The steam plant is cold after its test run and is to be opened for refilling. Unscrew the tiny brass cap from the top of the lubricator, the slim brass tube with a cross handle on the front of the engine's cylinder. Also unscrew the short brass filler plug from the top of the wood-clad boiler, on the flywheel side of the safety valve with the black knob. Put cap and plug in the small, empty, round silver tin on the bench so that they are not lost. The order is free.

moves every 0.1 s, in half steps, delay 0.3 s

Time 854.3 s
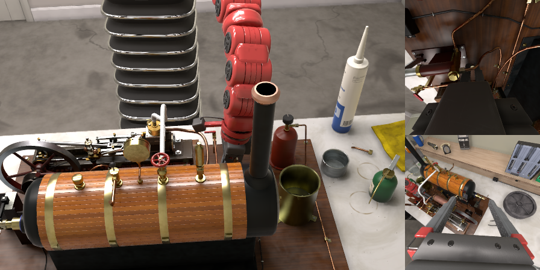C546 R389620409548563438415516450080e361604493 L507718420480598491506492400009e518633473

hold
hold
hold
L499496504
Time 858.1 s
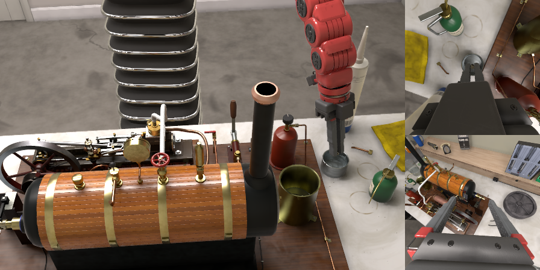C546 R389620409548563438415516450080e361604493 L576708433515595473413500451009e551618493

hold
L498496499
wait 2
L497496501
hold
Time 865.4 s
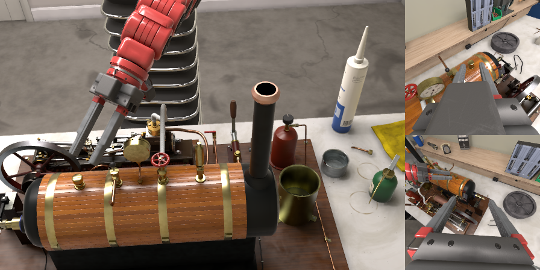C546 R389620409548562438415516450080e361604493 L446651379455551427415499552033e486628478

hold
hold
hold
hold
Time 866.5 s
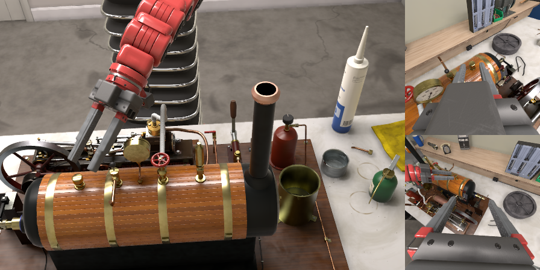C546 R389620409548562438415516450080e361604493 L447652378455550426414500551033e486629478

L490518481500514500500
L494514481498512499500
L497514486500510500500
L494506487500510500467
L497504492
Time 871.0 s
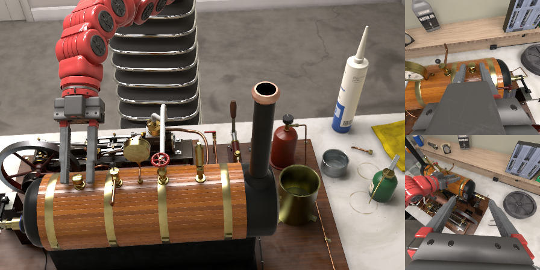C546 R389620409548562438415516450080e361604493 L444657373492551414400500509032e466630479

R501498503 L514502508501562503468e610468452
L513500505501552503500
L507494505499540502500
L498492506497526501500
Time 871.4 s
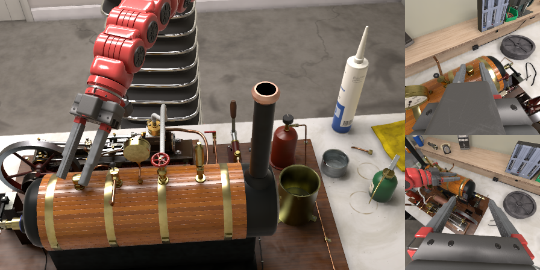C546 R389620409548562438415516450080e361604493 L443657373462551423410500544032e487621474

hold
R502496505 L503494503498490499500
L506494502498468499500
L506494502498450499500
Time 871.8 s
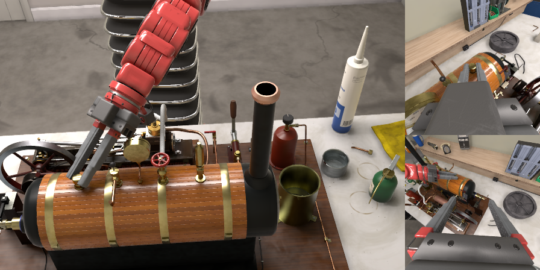C546 R389620409548563438415516450080e361604493 L444657374449551431419499559016e492623470

L501492503498442499500
L499490502497440501500
L501492503499438504500
R502496505 L501494503497436503500
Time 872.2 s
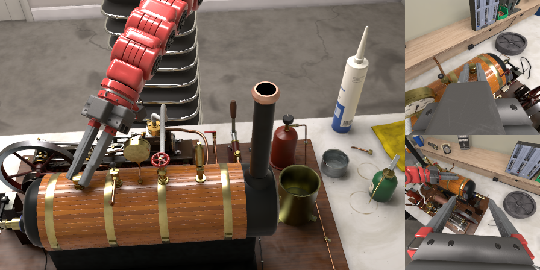C546 R388620409548562438415516450080e361604493 L444657373465551421409501541016e486621474

L501496503497436503500
L503496503497434501500
R501498503 L503496503497434501500
L503496503497438501500
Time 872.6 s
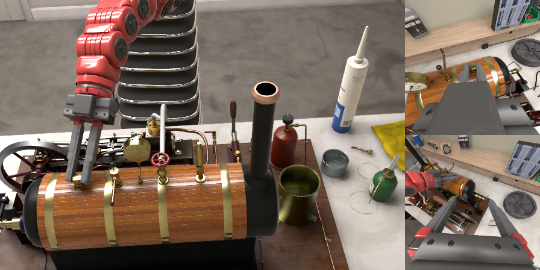C546 R389620409548562438415516450080e361604493 L445657373493551415400501509016e466630479

L504494501497442501500
R504500500 L505494504497450501516
L505492504499466502500
L502494505499486502500
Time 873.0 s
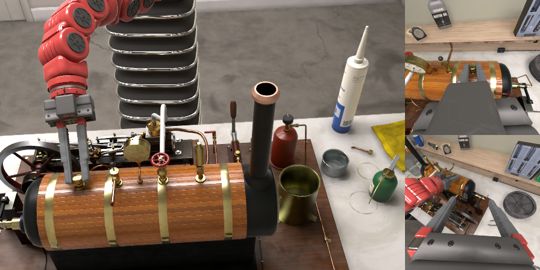C546 R389620409548562438415516450080e361604493 L445657373522550416403501475016e450627476

L504498506501512503500
R504494506 L504494506499530502500e557546518
L504496506499546502500
L503496503499558502500
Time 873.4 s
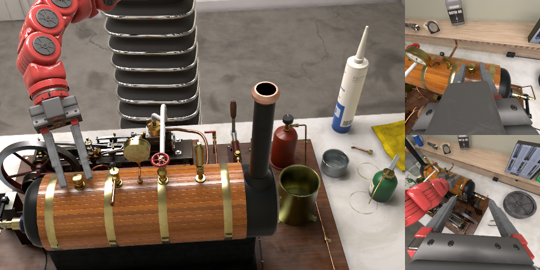C546 R388621409548563438415516450080e361604493 L445657373532550419407501464032e444622475

L501498503499566502500
L498490499497572501500
L497488501497574501500
L496484500495574502500e657446476
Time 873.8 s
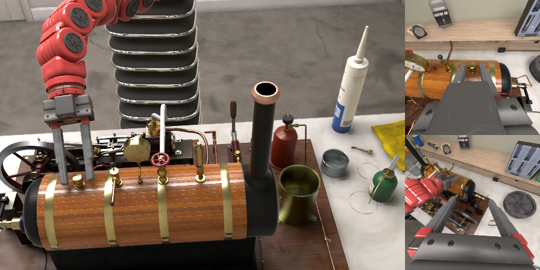C546 R389620409548562438415516450080e361604493 L445657373509551415401500490032e457629478

L498492506497572501500e654430462
L508500507499568502500e636440458
R501498503 L513502505502562501468e603470456
L511498504501552503500e568502457
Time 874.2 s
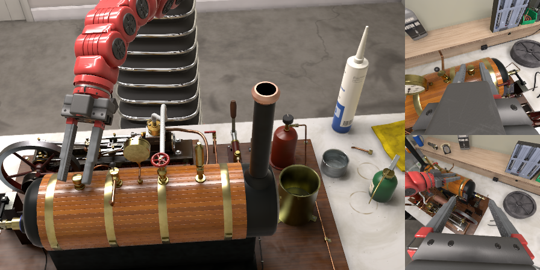C546 R389620409548562438415516450080e361604493 L443656373476550417404500528032e478624477

L505494504499542502500e541514466
L500494506497528501500
hold
L505496504498492499500
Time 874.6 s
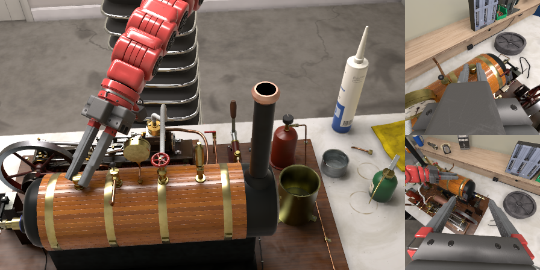C546 R389620409548563438415516450080e361604493 L444657373453551428416499554016e491622471

L507496503500468500500
R502498505 L507496505500452500500e463474531
R502498501 L503494503500444500500e433500534
L501492503498440499500
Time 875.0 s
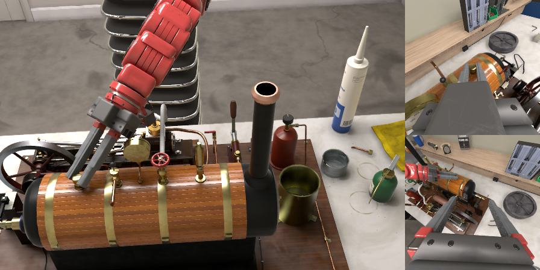C546 R389620409548562438415516450080e361604493 L444656373452550428416499555016e491622471

R504498501 L501494503499438502500
L503496503497436503500
L503496503497434503500
L503498503497434501500
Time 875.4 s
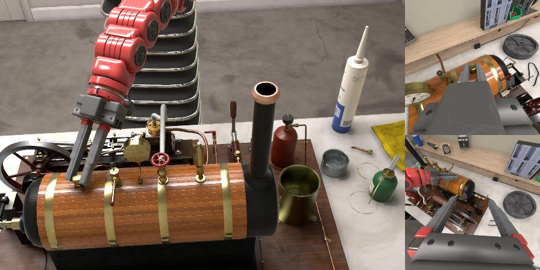C546 R389620408548563438415516450080e361604493 L445656373478552417404501527016e477625478

L505498504497434501500
L505496504497438501500
R504498500 L505496504497442501500
L504496506499448502500
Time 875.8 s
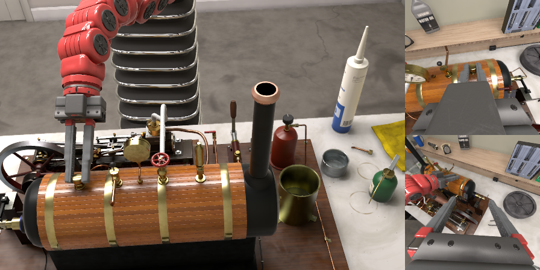C546 R389620410548562438415516450080e361604493 L445656373507550414400501492016e458630478

L504494506499462502500
hold
hold
hold
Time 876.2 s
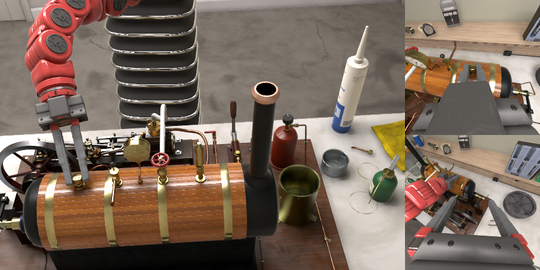C546 R389620409548562438415516450080e361604493 L445656373531550419407501465016e445621474

hold
hold
R501498503 L500494506499500502516
L500494504500504500500
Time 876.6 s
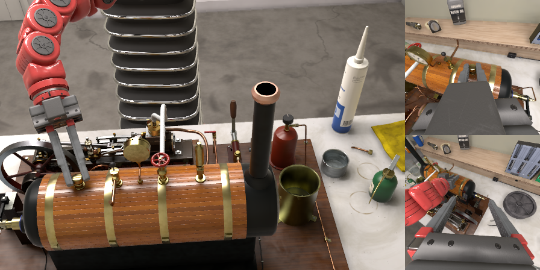C546 R389620409548563438415516450080e361604493 L446656373534550421408500461016e443619474

R503498503 L499496504500518500500
L498496506500532500500e556552515
L505498504499544502500
L505502504499556502500
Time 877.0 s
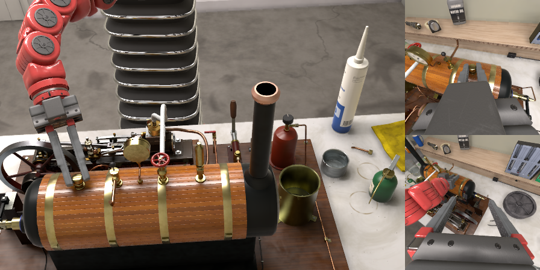C546 R388620409548562438415516450080e361604493 L445656373532551420407501463032e444620474

L506498502499564502500
L502492501497570503500
L500488500497574503500
L497484501495574502500
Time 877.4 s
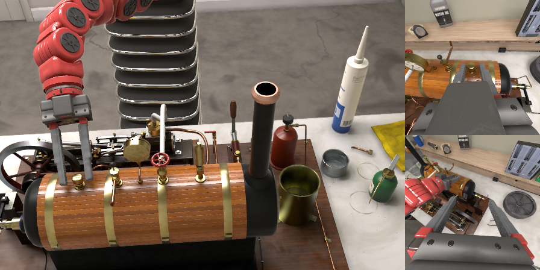C546 R389620409548563438415516450080e361604493 L445657373511551415401501488032e456629478

L499488504497574501500e658428466
L505498508499568502500e642432460
L512502507501562503500e611464457
L513500505501554503468e576496458
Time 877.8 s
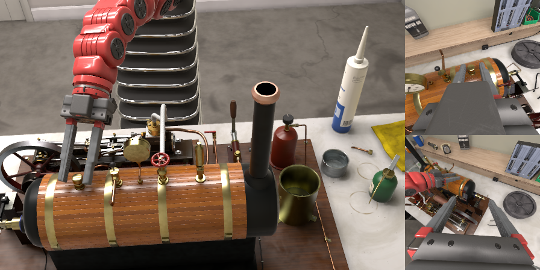C546 R389620409548562438415516450080e361604493 L443656373478550416403501526032e477625477

R500498504 L507494503499544502500e544516463
L498494506497532501500e523518474
L500492504
R502496505 L503494503497498501500
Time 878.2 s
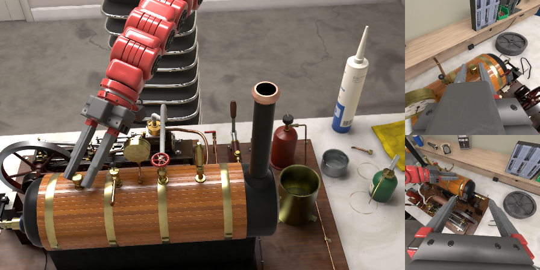C546 R389620409548562438415516450080e361604493 L444657373454551428415499553017e491621471

L506494502500474500500
R503496503 L507494503500454500500e465472530
L503494503498444499500e441488535
L501490503497440501500
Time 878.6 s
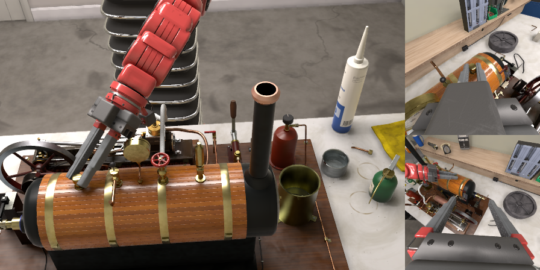C546 R389620409548562438415516450080e361604493 L444657373451551429417499556016e491622471

L501492503497438501500
R502496505 L501494503497436503500
L503496503497434503500
R500496506 L503496503497434501500
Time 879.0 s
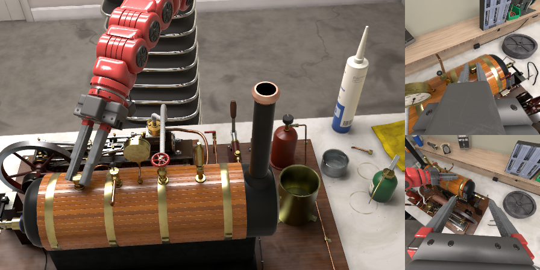C546 R389621408548563438415516450080e361604493 L445657373476552418404501528016e479624477

L503496503497434501500
L505496504497438501500
R504500500 L505494504497442501500
L505494504499446502516
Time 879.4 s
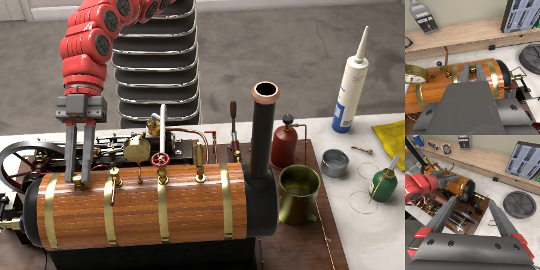C546 R389620410548562438415516450080e361604493 L445656373510550414401501489016e459630478

L505494504499460502500
hold
L504496506499502502500
L502492505499524502500
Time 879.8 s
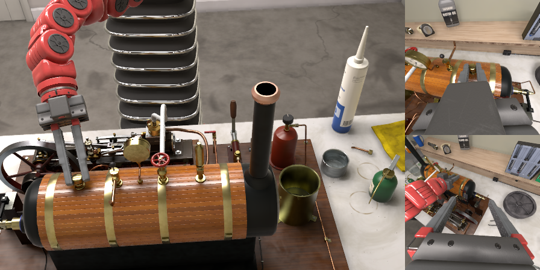C546 R389620409548562438415516450080e361604493 L445656373530550419406501466028e445622474

L506494507499540502500
L504500506500554500500e590550522
L501498503500564500500
R502498501 L500494500499570502500
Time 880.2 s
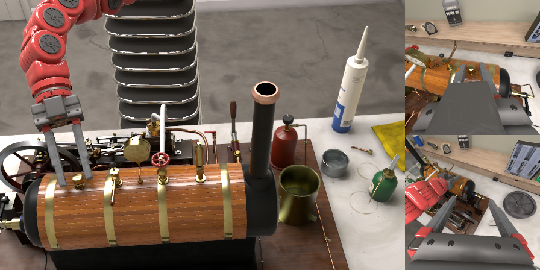C546 R389620409548562438415516450080e361604493 L445656373525551417404500471032e448626476

R502498501 L498488499497574503500
L497484501497574503500e651458480
L496488505497574501500e653436468
L502494507497570501500e643428460
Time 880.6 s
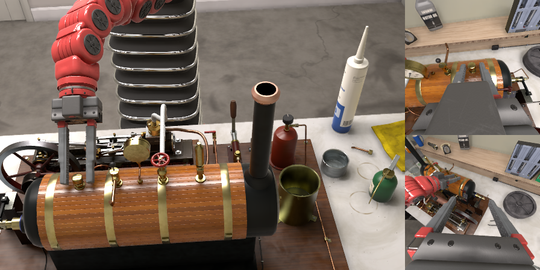C546 R389620409548563438415516450080e361604493 L444657373496551414400500505032e465629479

R501498503 L508502507499564502500e617458457
L513502505501556503468e582490458
L511498504499546502500
L500494506499534502500
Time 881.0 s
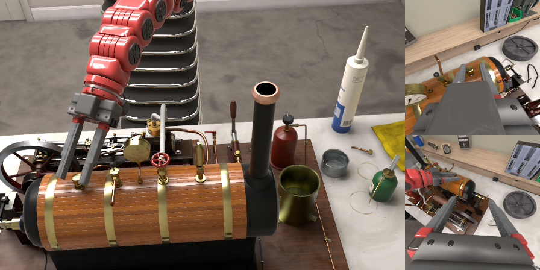C546 R389620409548562438415516450080e361604493 L443656373465551421409500541032e485621474

L498494506497520501500
L503496503498502499500
R504496506 L506496502500478500500
L507496503500458500500
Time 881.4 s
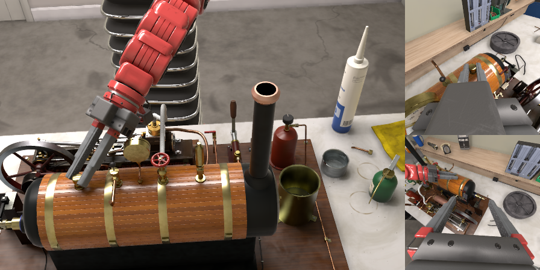C546 R388620409548563438415516450080e361604493 L444656373449551430419499559016e492623470

L505496504498444499500e447484533
L501494503498440499500
L501492503499438502500
R505496504 L501494503499438502500
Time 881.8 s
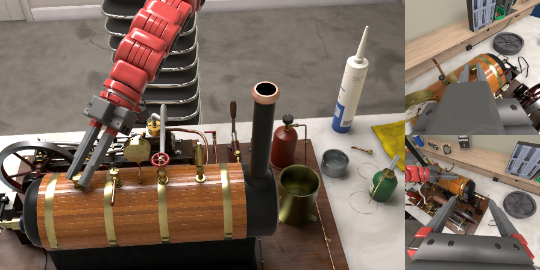C546 R389620410548562438415516450080e361604493 L444656373462551423410500545016e488620473

R503494508 L501496503497436501500
L503498503496436500500
L503498503496434500500
R502500501 L505498504497436501500
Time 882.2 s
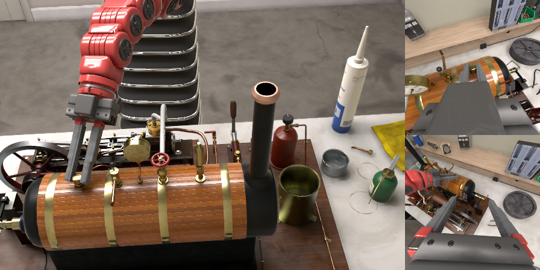C546 R389620409548563438415516450080e361604493 L445656373489552415401500513016e469628479

L505496504499440502500
L505496504499444502500
R504498500 L505496504499456502500
hold
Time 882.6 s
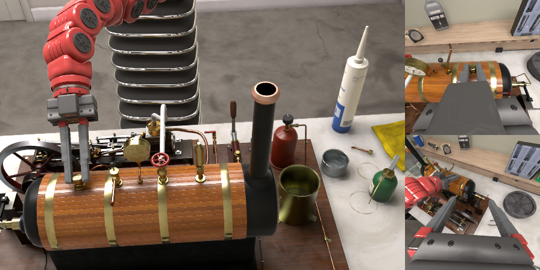C546 R389620409548562438415516450080e361604493 L445656373518550415402501479016e452628477

L502494505
R504498501
hold
hold
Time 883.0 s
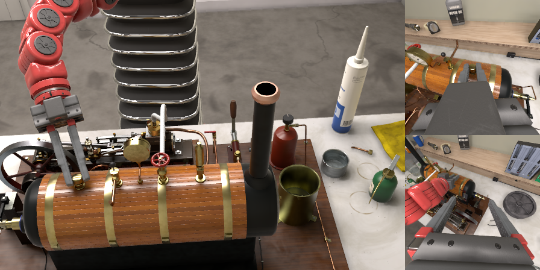C546 R389620409548562438415516450080e361604493 L446656373534550420408501461016e443619474

hold
hold
L500494504497500501516
L500494504498504499500
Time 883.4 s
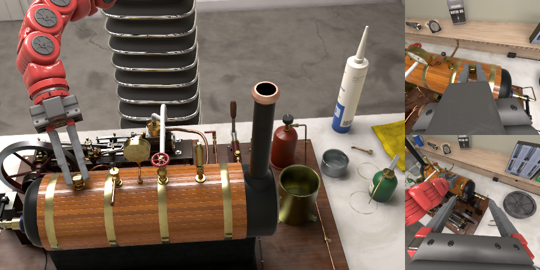C546 R389620409548562438415516450080e361604493 L446656373534550421408500461016e443619474

L499496504500518500500
L501498503500532500500
L504498501499544502500e579556522
L505500504499556502500
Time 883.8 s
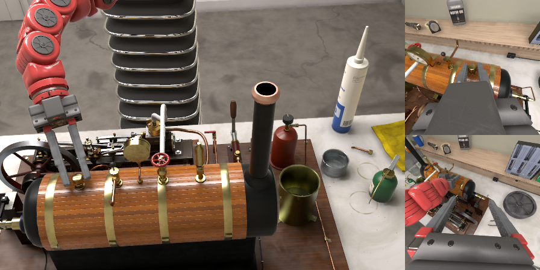C546 R389620409548562438415516450080e361604493 L445656373532550420407501463032e444621474

L503496503499564502500
L502490501499570502500
L499490502497574501500
L497484501497574503500e655452482
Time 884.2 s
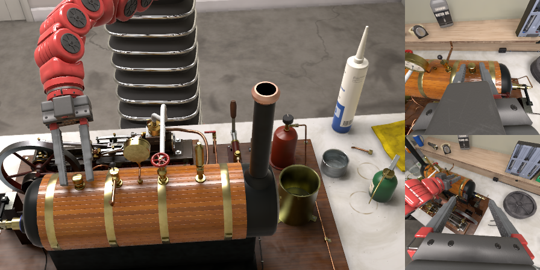C546 R389620409548563438415516450080e361604493 L445657373511551415401501488032e456629478

L496492505497574503500e656436467
L503496508499568502500e637436460
L511500506501562503500
R501498503 L513498505501554503468
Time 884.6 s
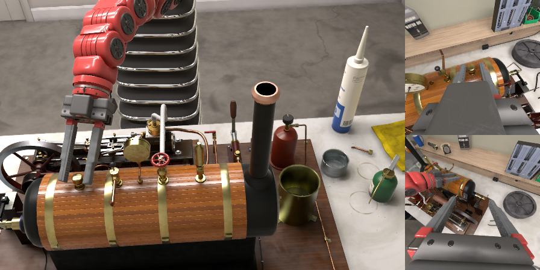C546 R389620409548562438415516450080e361604493 L443656373478551417403501526032e477625477

L509494504499544502500
L500494506497532501500
L495494507497518501500
L504494501498498499500
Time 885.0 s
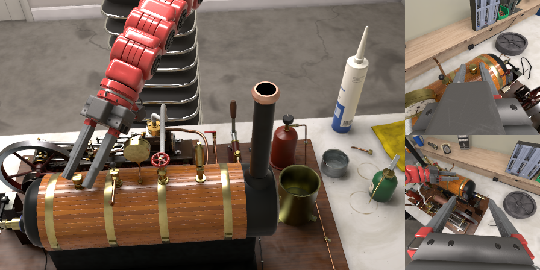C546 R389620409548562438415516450080e361604493 L445656373454551427415500553025e491621471

L506496500500474500500
L506496500500454500500
R502498501 L504494501498444499500
L502492501497440501500
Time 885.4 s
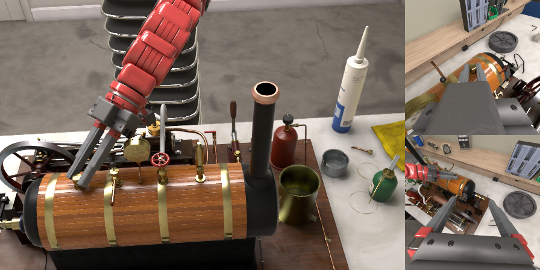C546 R389620409548562438415516450080e361604493 L444656373451551429417499556016e491622471

L502492501497438501500
R505496504 L502494501497436503500
L504496501497436501500
R500496506 L504496501497436501500
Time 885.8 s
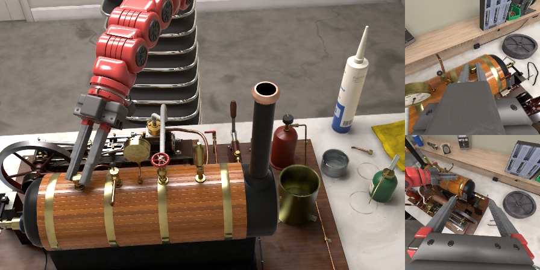C546 R388621408548563438415516450080e361604493 L445656373476551418404501528016e479624477

L504496501497436501500
L506496502497438501500
R504500500 L506496502497442501500
L506494502497446501516
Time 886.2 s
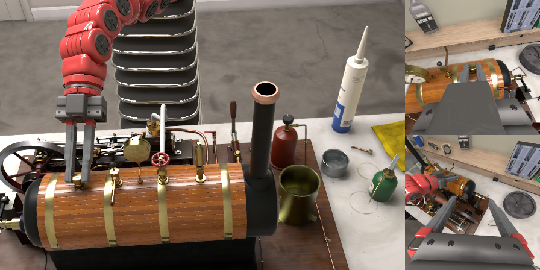C546 R389620409548562438415516450080e361604493 L445656373506551414400501494016e459630478

L505494504499460502500
hold
L502496505501502503500
L502494507499524502500
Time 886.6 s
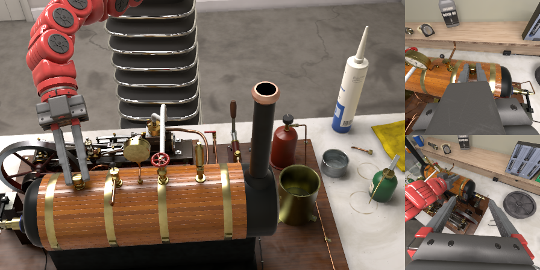C546 R389620409548562438415516450080e361604493 L445656373530549419406501466028e445622474

L504494506499540502500
L504500506502554501500e589552525
L503496503500564500500
L500494500499570502500e627504510
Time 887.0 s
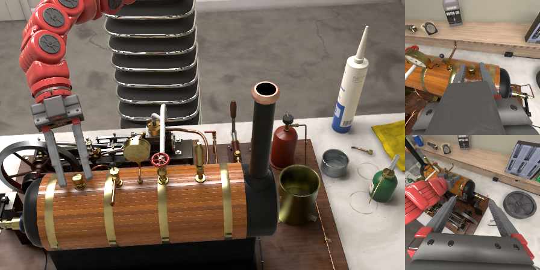C546 R389620409548562438415516450080e361604493 L445656373525550417404500471032e448626476

R502498501 L498490499497574503500
L497484501495574502500e656454483
L496488505497574501500e654434471
L501496509497570501500e643432460
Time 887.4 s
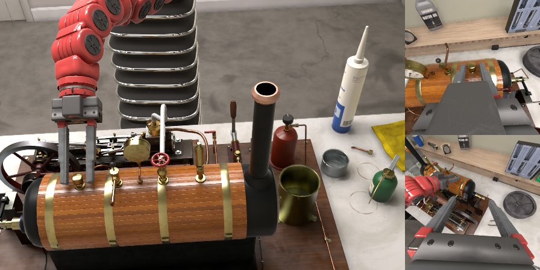C546 R389620409548562438415516450080e361604493 L444657373496551414400500504032e465629479

L508502507502564501500e613458455
R501498503 L513500505501558503468e583492457
L509496504499546502500
L498494506497536501500
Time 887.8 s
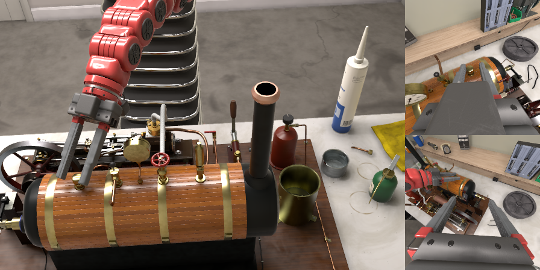C546 R389620409548562438415516450080e361604493 L443656373465551421409500540032e485621474

hold
R500498504 L504494501498502499500
L506494500500478500500
L506494500500458500500
